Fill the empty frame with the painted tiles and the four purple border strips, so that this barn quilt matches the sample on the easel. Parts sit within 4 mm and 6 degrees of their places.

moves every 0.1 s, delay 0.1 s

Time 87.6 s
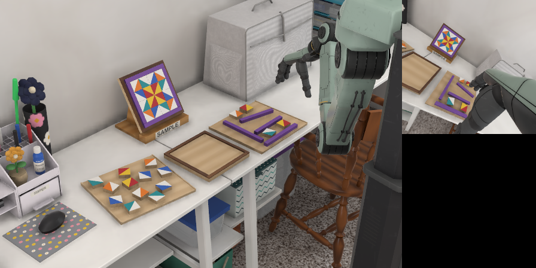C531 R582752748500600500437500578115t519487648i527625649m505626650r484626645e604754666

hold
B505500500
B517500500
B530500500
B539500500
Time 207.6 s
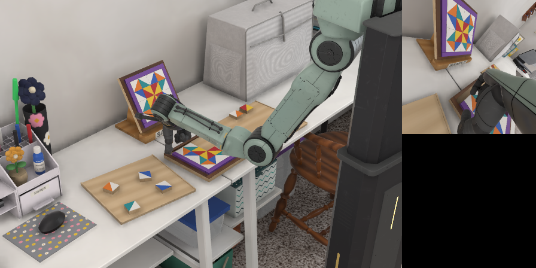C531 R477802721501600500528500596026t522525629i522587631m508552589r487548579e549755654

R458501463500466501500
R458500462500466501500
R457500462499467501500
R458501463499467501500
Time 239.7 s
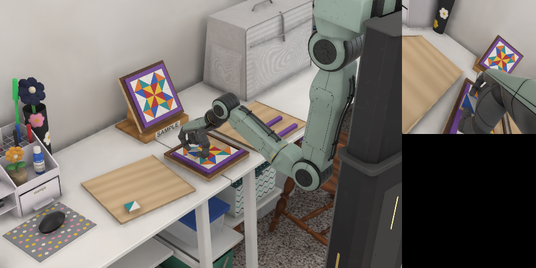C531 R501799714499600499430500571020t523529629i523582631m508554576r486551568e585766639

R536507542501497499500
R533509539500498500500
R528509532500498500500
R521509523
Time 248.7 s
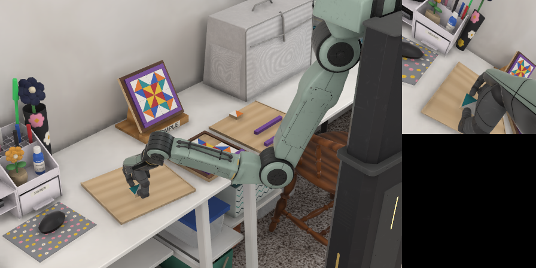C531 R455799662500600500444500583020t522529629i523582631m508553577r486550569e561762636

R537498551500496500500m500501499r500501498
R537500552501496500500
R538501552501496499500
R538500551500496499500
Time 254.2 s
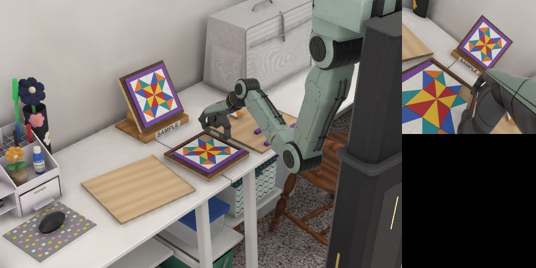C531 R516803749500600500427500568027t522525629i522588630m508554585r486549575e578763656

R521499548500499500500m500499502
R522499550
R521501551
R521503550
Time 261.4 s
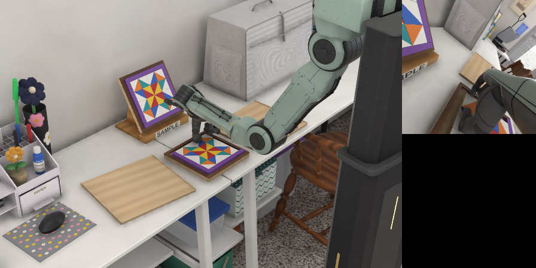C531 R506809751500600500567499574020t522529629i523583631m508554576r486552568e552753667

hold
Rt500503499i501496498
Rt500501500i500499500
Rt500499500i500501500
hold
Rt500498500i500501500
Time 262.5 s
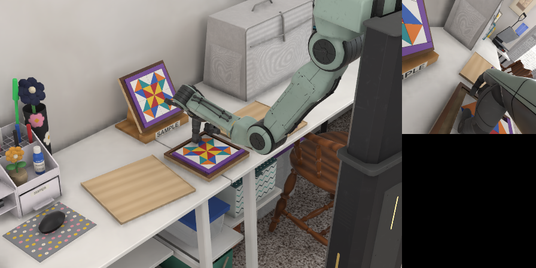C531 R506809750500600500567500574025t522526629i523585631m508554576r486552568e553753667

R500490500t500498500
R500493500t500501500i500501500m500499506r500498505
Rm500499507r500499506
Rm500500507r500499506
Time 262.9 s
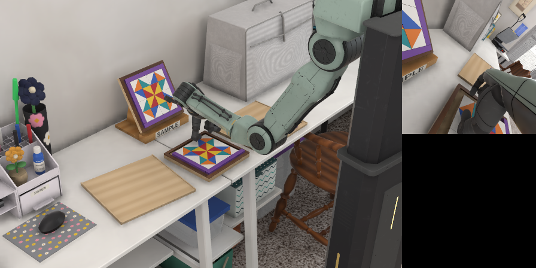C531 R506807750500600500567499574025t522526629i523586631m508553580r486551572e552753667

Rm500500507r500499506
R500498500t500502499i500497499m500499507r500498506
R502494501500498501500t500506500i500494500
R505491503500495501500t500509500
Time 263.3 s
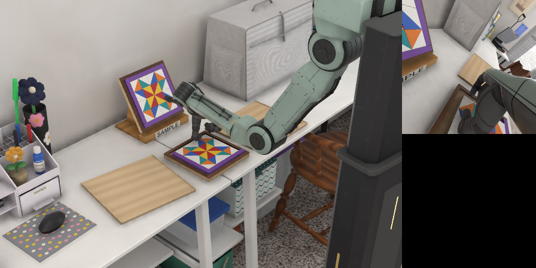C531 R506805751500600500566500575021t522528629i523583630m508552589r486549579e553754667

R513492506499490500500t500509500i501495500
R521494510500485500500i501494500
R532496515500478500500t500499500
R538497518500473500500t500498500
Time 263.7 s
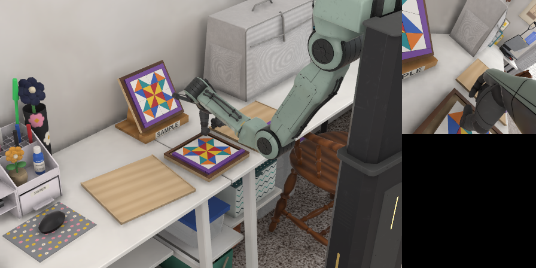C531 R513803754500600500552500586009t522537629i524577631m508552589r486549579e559756665

R538499518501473500500t500501500
R536500517501473500500t500500499i500499499
R535500517500474500500i500500499
R534500516500476500500t500501500
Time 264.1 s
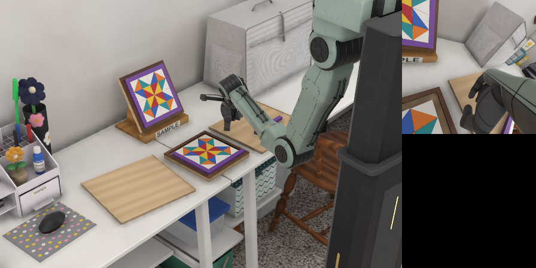C531 R530802762500600499512501599009t522536628i524575630m508552589r486549579e573761660

R532501515501477500500i500501500
R532501515501477500500
R532502515500477500500
R532503516500477500500
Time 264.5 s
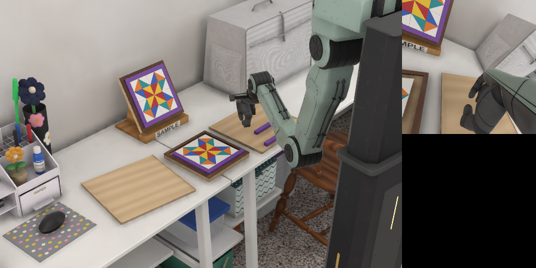C531 R546803770500600499472501596009t522537629i524576630m508552589r486549579e581762662

R532504516500476500500
R532505515500476500500
R531506515501477500500
R528508514501480500500
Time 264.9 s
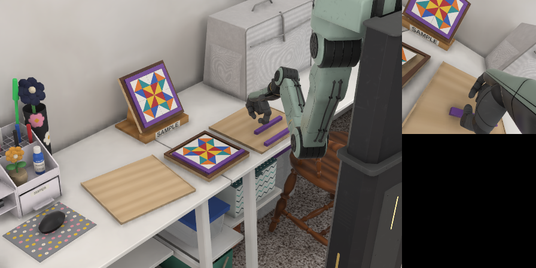C531 R558805776500600500443500582009t522537629i524576630m508552589r486549579e586760668

R523508511500483500500
R515507507500489500500
R508505503500494500500
hold
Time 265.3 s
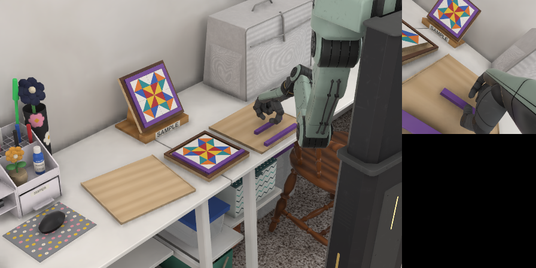C531 R567808781499600500426499567009t522537629i524576630m508552589r486549579e590756678

hold
hold
hold
hold
R500504500
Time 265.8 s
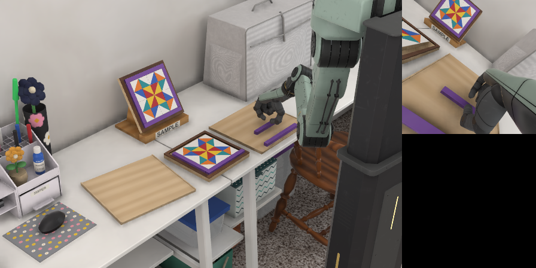C531 R567808781500600500426500567009t522537629i524576630m508552589r486549579e590756678

R499508499
R499509499
R499507500
R500504500
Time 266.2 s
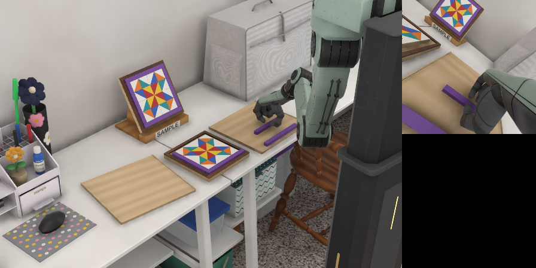C531 R566812781500600500426500567009t522537629i524576630m508552589r486549579e590756678

hold
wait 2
Rt500503500i500497501
Rt500504500i500496501
Ri500495500
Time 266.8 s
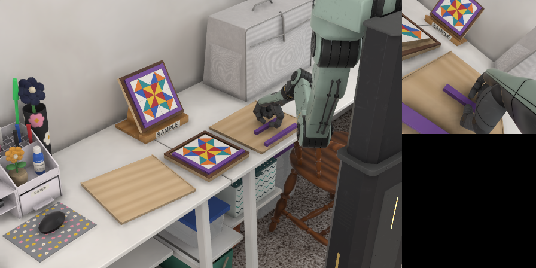C531 R567812781500600500426500567008t522537629i524575630m508552589r486549579e590756678

Rt500502500i501494500
Rt500502500i501495500
Rt500499500i500498500
Rt500501498i500498498
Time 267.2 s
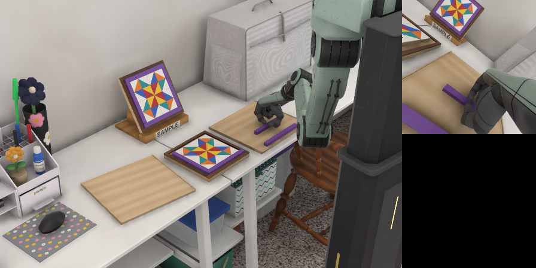C531 R567812781500600500426500567002t522540629i524570632m508552589r486549579e590756678

Rt500503497i500496497m500500497r500500496
R500497500i501497498m500500496
R500491500t501505498i501495498
R499483500500501500500m500500496r500500497
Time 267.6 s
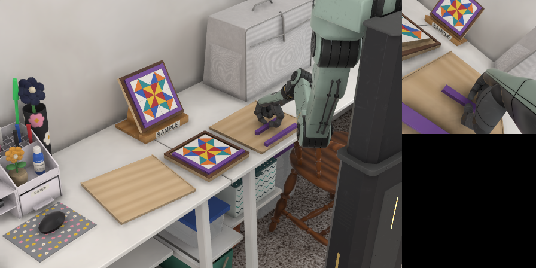C531 R567811781500600500426500567003t522539628i524569631m508552586r486549576e590756678

R498476499500502500500m500500496r500500497
R494475495500506499500m500500496r500500497
R488479490499512499500m500500496r500501497
R481485487500518500500
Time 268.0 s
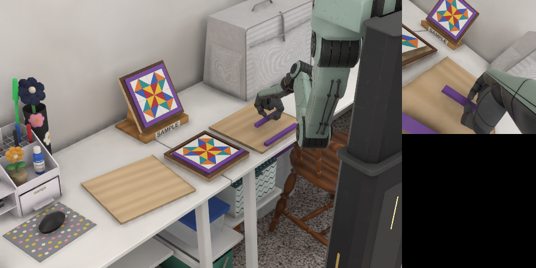C531 R565801779500600500431500572003t522539628i525569631m508552581r486549572e589758675

R477491483500523500500m500500496r500501497
R475495481500525500500
R474498481500526500500m500501498r500501497
R474500482500526500500
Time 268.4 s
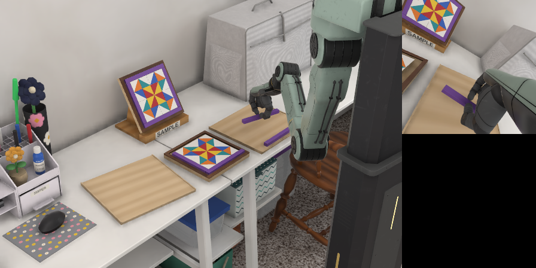C531 R555797771500600500461500592003t522539628i525569631m508552577r486550569e584762662

R475501482500525500500
R475500482500525500500
R475500481500526500500
R474501481500526500500
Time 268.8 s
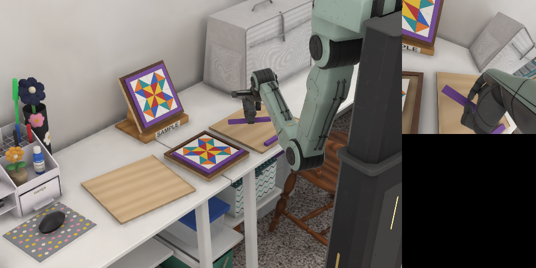C531 R545798764500600500494500600003t522539628i525569631m508553577r486551567e581763657

R474503481500526500500
R474504481500527500500
R472507480499528500500
R472510480499528500500
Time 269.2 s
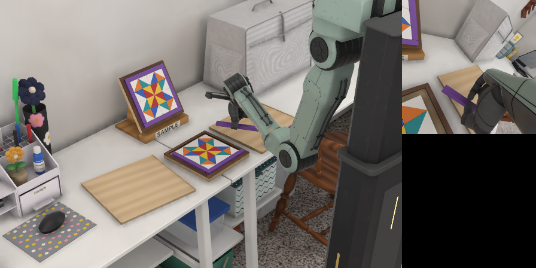C531 R532799754500600501539499592003t522539628i525569631m508553577r486551567e572762657

R476511483499524500500
R481511487499519501500
R489508492499512501500
R495505496499505500500
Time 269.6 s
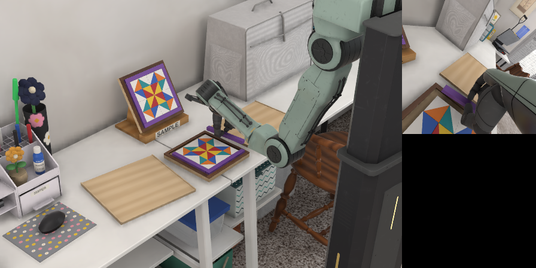C531 R523804747500600501567500574003t522539628i525569631m508553577r486551567e564759660

hold
R499501500
hold
hold
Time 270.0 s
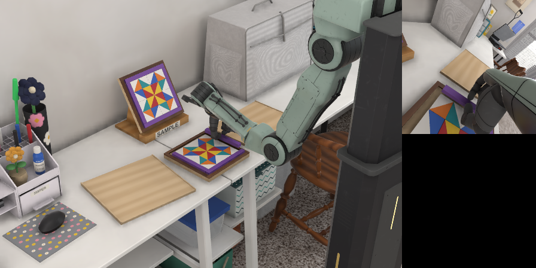C531 R522805746500600500569500572003t522539628i525569631m508553577r486551567e563759661

hold
R501501500
R501503501501500501500
R500505501
R500506501
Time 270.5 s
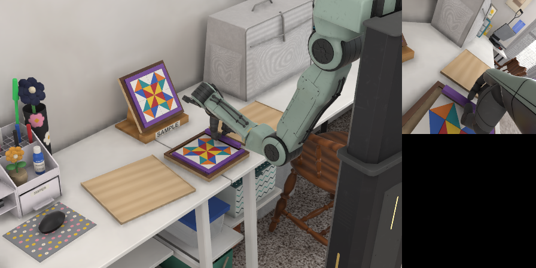C531 R522806747499600500569500572003t522539628i525569631m508553577r486551567e564759660

R500505501
R500504499
R501503497
R501502497
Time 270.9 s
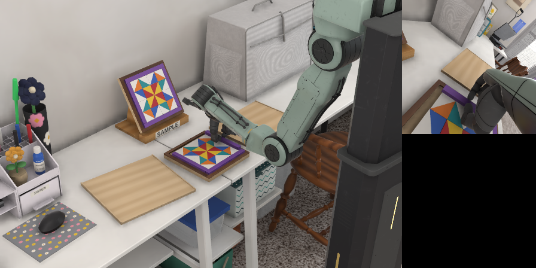C531 R522808747499600501569500572003t522539628i525569631m508553577r486551567e564759660

R501503499
R500505500
R500504500
hold
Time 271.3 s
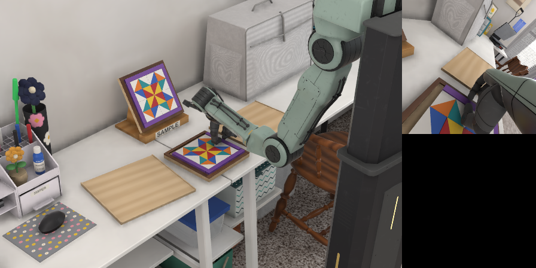C531 R522809746499600501569500572003t522539628i525569631m508553577r486551567e565760660

hold
R500501500t501503499i501497498m500501499r500501500
Rt500501500i500499500m500500499r500501500
Rt500499500i500501500m500499500r500499500
Rm500499501r500499500
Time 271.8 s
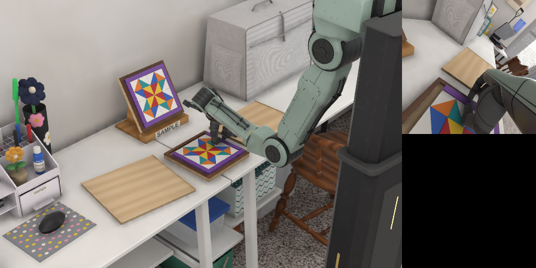C531 R522809746499600501569500572003t522539628i525569631m508553576r486551567e565760660

Rt500498500i500502500
hold
Rt500495501i499504500
Rt500494501
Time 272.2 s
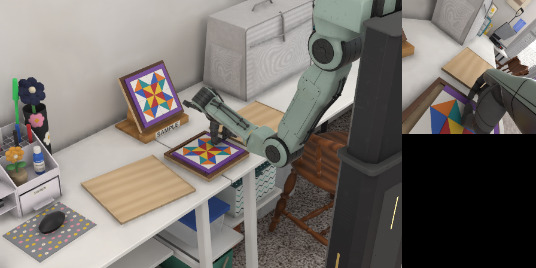C531 R522810746499600501569500572005t522538628i525571631m508553577r486551567e565760660

hold
Rt500496501
R500499500
R500495500t500498500
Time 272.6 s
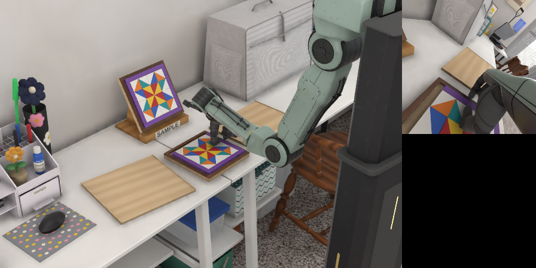C531 R522809746499600501569500572012t522533628i524574631m508553577r486551567e565760660

R501491500500499500500t500501500r500500501
R502489500500498500500t500503500i500502500m500499506r500499506
R506490501500496500500t500504500m500499508
R512492504500490499500t500503500m500499508r500499507
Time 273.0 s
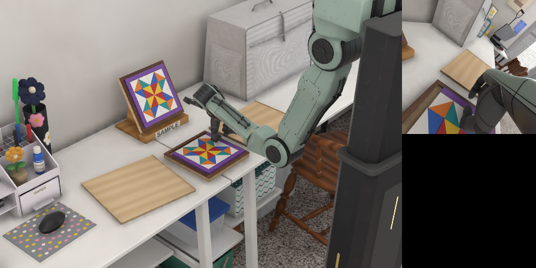C531 R523806746499600501567500574010t522534628i524575631m508552580r486550571e565760659

R520493507500483499500t500502500m500501507r500499506
R529495509500476500500r500499505
R534497510500472500500r500499503
R534499510500473500500r500500502
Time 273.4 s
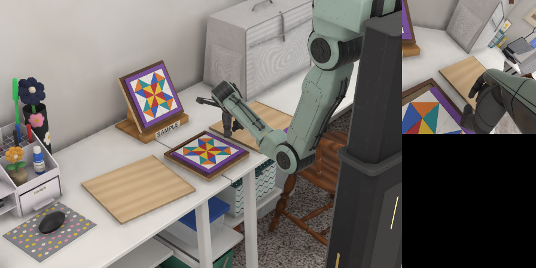C531 R535803750500600500538500593009t522537629i524576631m508553589r487548579e576763652

R532500509500474500500
R530501509501475500500
R529500509501477500500m500500501
R528500508500477500500
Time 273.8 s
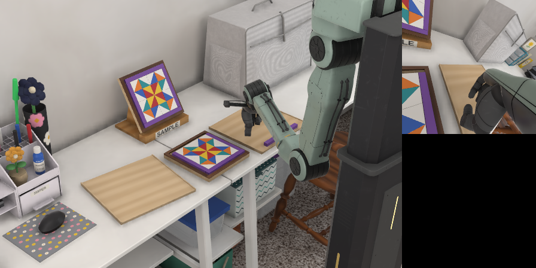C531 R548803754500600499500501600009t522537628i524576631m508553589r487549580e584765647

R528501508500477500500
R528502508501477500500
R528502508501477500500
R528503508500477500500
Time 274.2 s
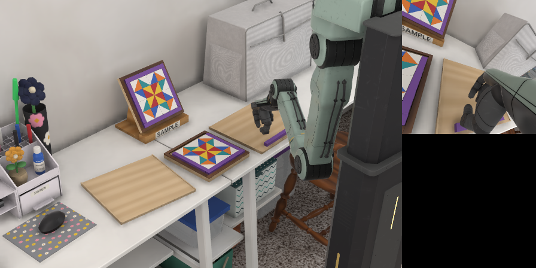C531 R559803758500600500469500595009t522537628i524576631m508553590r487549580e587765647

R528504509500477500500
R529506509500477499500
R526507508500479499500
R522508506500481500500
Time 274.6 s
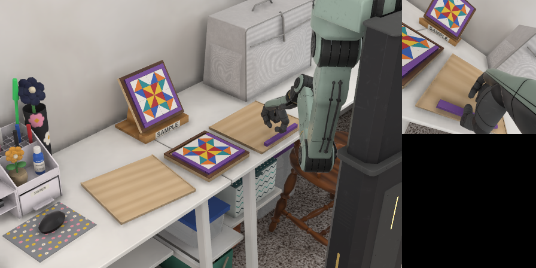C531 R573806762500600500436500576009t522537628i524576631m508553590r487549580e591763658

R515506504500487500500
R508504502500494500500
R503502501500498499500
hold
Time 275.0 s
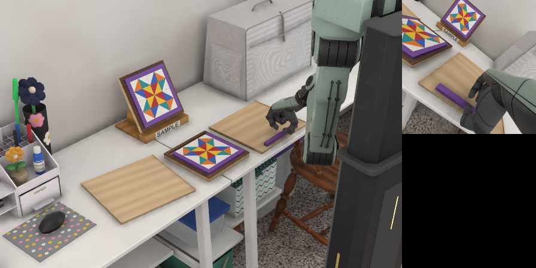C531 R577808763500600500426500568009t522537628i524576631m508553590r487549580e593762662

R500500500500500500500
hold
hold
hold
R499504500
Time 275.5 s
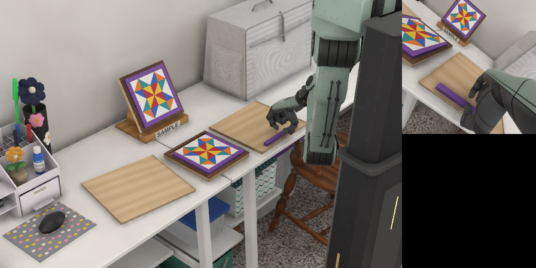C531 R577808763500600500426500567009t522537628i524576631m508553590r487549580e593762662

R499508500
R499509499
R500508499
R500505500
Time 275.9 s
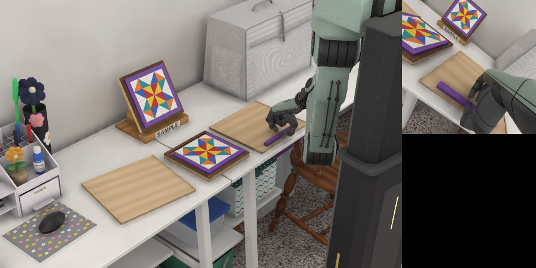C531 R577811763500600500426500567009t522537628i524576631m508553590r487549580e593762662

hold
hold
hold
Rt500503500i500496499
Rt500504500i501494499
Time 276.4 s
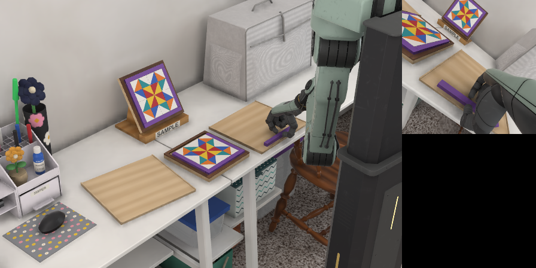C531 R577812763500600500426500567009t522537628i524576631m508553590r487549580e593762662

hold
Rt500502500i501495500
Ri500496500
Rt500499499i500499499
Rt500501498i500498498m500500497r500500497
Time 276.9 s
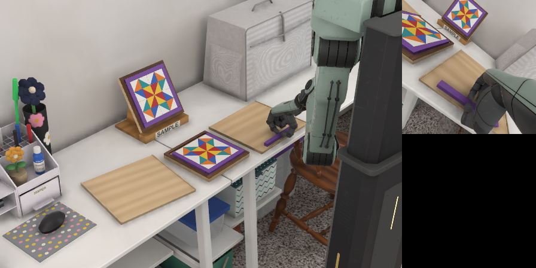C531 R577812763500600500426500567003t522539629i524570631m508553590r487549580e593762662

Rt501503498i501498498m500499496r500500496
R500496500t501505499i501496499
R500490500m500500496r500500497
R499482500m500500496r500500497
